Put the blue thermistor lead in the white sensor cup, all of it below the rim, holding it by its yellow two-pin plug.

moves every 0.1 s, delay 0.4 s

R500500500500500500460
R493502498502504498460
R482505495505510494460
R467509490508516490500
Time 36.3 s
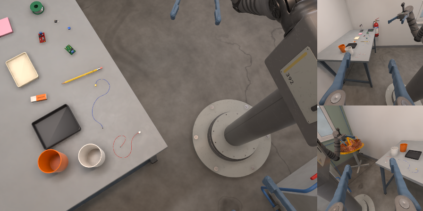C576 R529680363484523404402505517124e589732422 L559681236436532570577527558124e642733200

R455512485510519488500
R447515483510521488500e473487510
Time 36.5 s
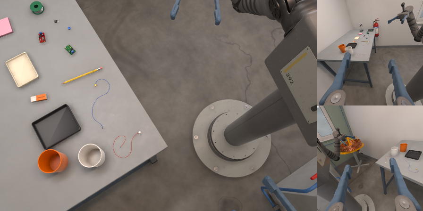C576 R529680363484523404402506518124e589732422 L559681236436532570577527558124e642733200

R444518481510521488500e468485510
R443519481510522489500e466484509
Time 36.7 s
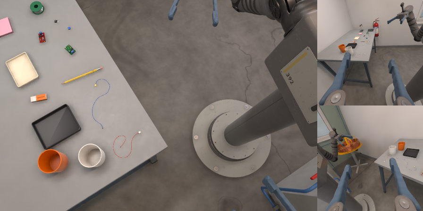C576 R523682361476529407405511528124e587731424 L559681236436532570577527558124e642733200

R443521481511521489460e463479511
R444522481511522489460e460476510
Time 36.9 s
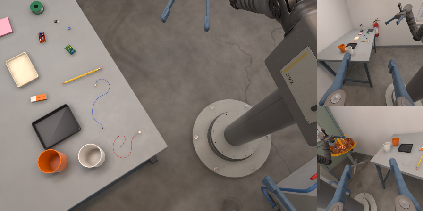C576 R516683359471535411408515536124e583729426 L559681236436532570577527558124e642733200

R445524481511522488460e457473509
R446525481510522488460
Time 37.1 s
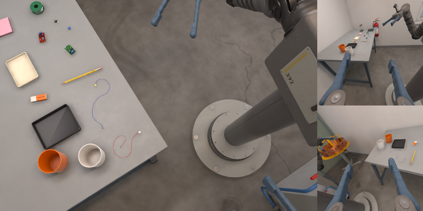C576 R507686356464542417414518547092e578726427 L559681236436532570577527558124e642733200

R447527481510522488460
R448529481511521489471
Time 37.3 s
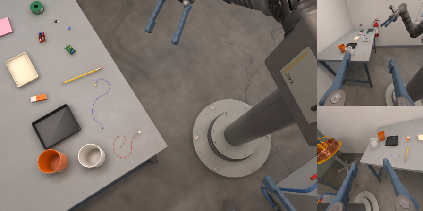C576 R496691352456551426423521560080e571723429 L559681236436532570577527558124e642733200

R449531481511521489500
R450533482511521488500e447464488
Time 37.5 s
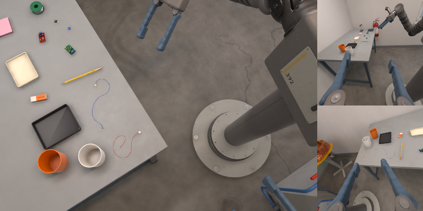C576 R490694350453557432430522568045e564718430 L559681236436532570577527558124e642733200

R452535482510521488500e447462485
R453537483511521488500e449461481
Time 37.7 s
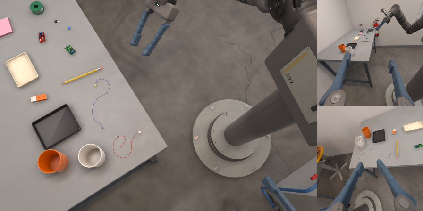C576 R479699345449566444442522578043e556713430 L559681236436532570577527558124e642733200

R455540484511521488500e451465475
R458543486511522488500e454470469
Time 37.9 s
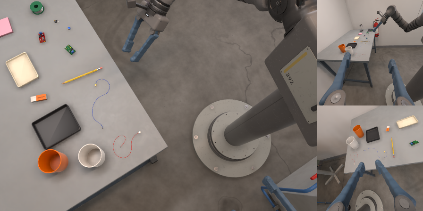C576 R473703343448570451450521584016e547707429 L559681236436532570577527558124e642733200

R461545487511522489500e457474464
R467546489511521489500e461476462
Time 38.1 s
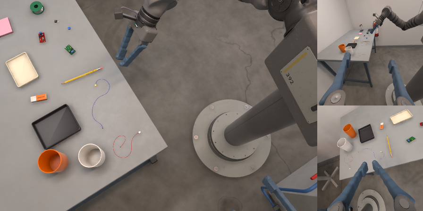C576 R466709340449577461461519590016e538701426 L559681236436532570577527558124e642733200

R473545492511521489500e465478461
R481539496510519489500e471480465
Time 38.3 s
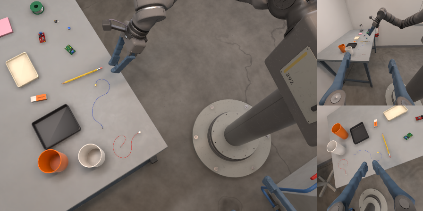C576 R459716337450582472473516595016e531696421 L559681236436532570577527558124e642733200

R488532498508517490500e477482470
R493521500506512493500e484485479
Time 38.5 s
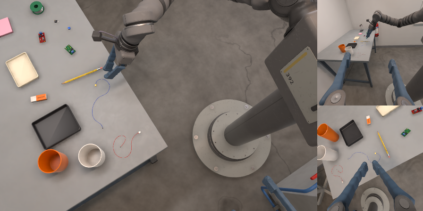C576 R453723335453587483485512598016e524692415 L559681236436532570577527558124e642733200

R496513501504508496500e490488487
hold
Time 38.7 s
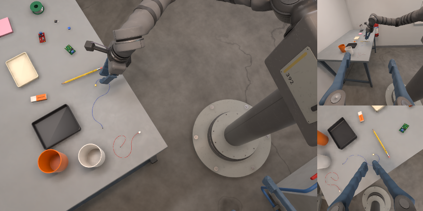C576 R449730334458590493497506600016e519689409 L559681236436532570577527558124e642733200

R499503500
R500501500
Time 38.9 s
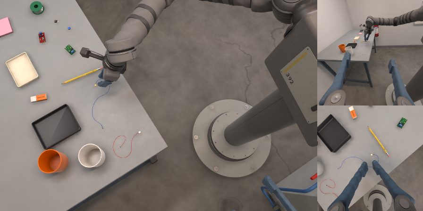C576 R448735334463593501507502600016e516686405 L559681236436532570577527558124e642733200

hold
hold
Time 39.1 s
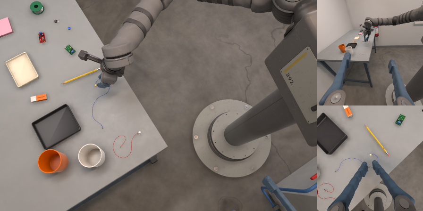C576 R447736334463593503509500600016e515684403 L559681236436532570577527558124e642733200

R492506502500500492500e494493490
R484512504499500484500e488487480
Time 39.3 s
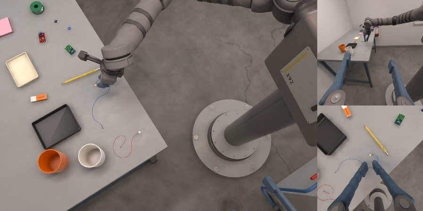C576 R447736334463593503509500600016e515684403 L559681236436532570577527558124e642733200

R477518505498500478500e483482468
R477519505498500476500e482482461
R482517504498500479500e484486460
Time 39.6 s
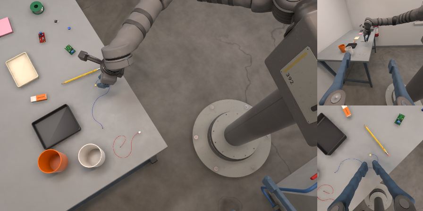C576 R446737335467594503509500600016e514684403 L559681236436531570577527558124e642733200

R487514503498500483500
R492510502498500489500
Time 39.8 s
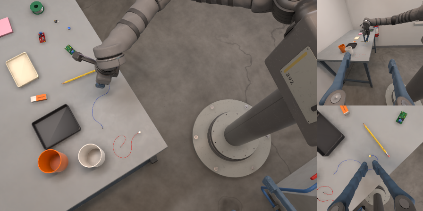C576 R442740336479598502509500600016e512681398 L559681236436532570577527558124e642733200

R496507502499501493500
hold
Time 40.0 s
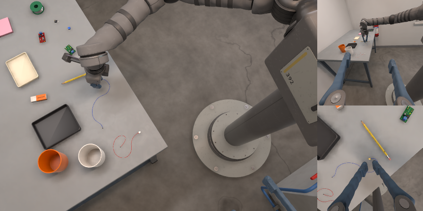C576 R439743336492600501509499600016e509679391 L559681236436532570577527558124e642733200

hold
hold
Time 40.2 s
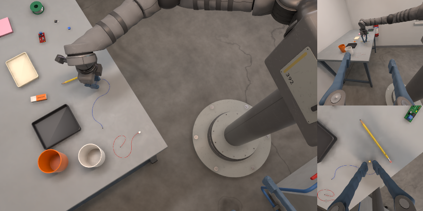C576 R438745336497600500509500600016e507678386 L559681236436532570577527558124e642733200

hold
R499504495
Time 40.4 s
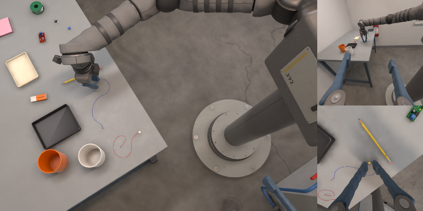C576 R438745337500600500509500600016e507677384 L559681236436532570577527558124e642733200

R499509491
R499511491
R499511495
R500509498
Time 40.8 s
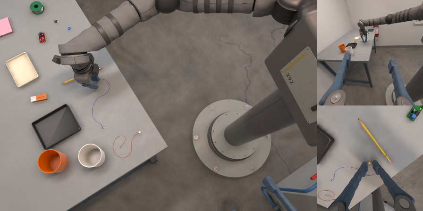C576 R438746336500600500510500600016e507677383 L559681236436532570577527558124e642733200

R500508500
R500506501
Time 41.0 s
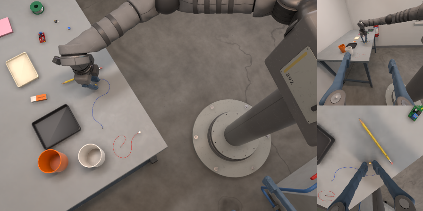C576 R438747335500600500510500600016e507678381 L559681236436531570577527558124e642733200

R500506501
R500507502
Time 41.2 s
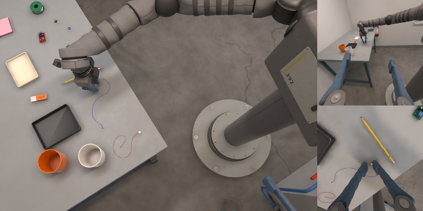C576 R438749334500600500510500600016e507679381 L559681236436532570577527558124e642733200

R500508503
R500508504
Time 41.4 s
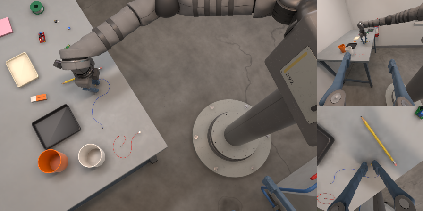C576 R438749334500600500510500600016e507679381 L559681236436531570577527558124e642733200

hold
R501506504
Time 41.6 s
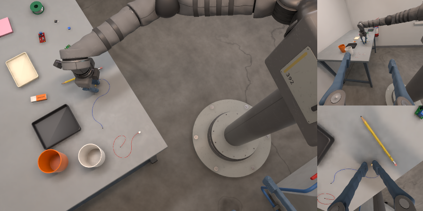C576 R438749334500600500510500600016e507679381 L559681236436531570577527558124e642733200

R501502501
R501495501
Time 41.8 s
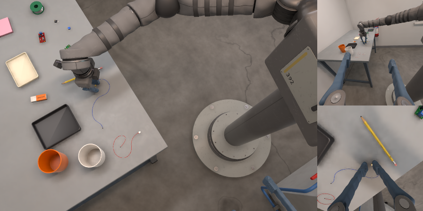C576 R438749334500600500510500600016e507679381 L559681236436531570577527558124e642733200

R501490502500496500500
R500489501500478500500
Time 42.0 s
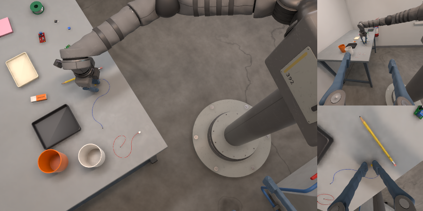C576 R438750335500600500510500600016e507680381 L559681236436531570577527558124e642733200

R500492501500457500500
R500497500500440500500
